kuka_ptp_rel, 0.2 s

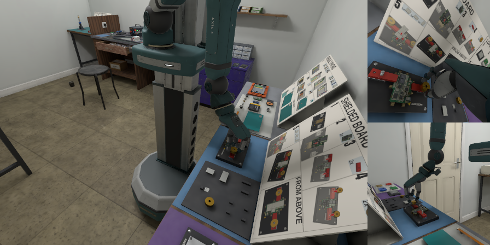R joints -64 49 125 -32 0, 250 430 49, 1 1 -100, 43 90 2, 4, tips 3 32 125, 27 57 126, 7 45 69. Torso joints 768. Base. Camera 742 462 483, -73 -35 -58, -46 89 4

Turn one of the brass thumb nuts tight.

GRIP(0.0)
SET_thumb({thumb_x 2.8, thumb_y -0.4, thumb_z -1.5})
SET_index({index_x -2.1, index_y 1.2, index_z -0.5})
